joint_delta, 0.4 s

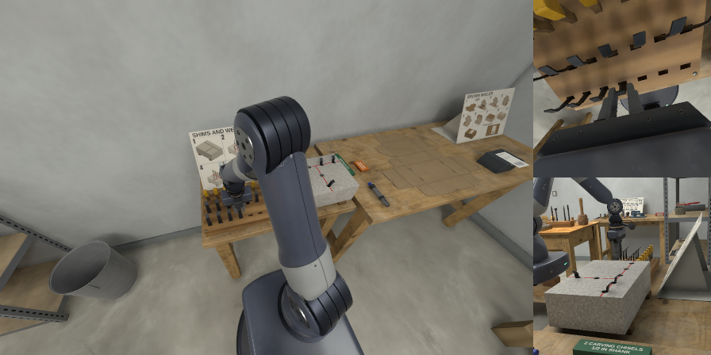R joints -19 36 100 0 44 19, 441 130 55, 0 0 -100, -1 -100 0, 19. Torso joints 494. Base. Camera 17 132 699, 65 -19 -74, -27 -96 0

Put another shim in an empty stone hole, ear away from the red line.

R499485497500517501481 B500500500
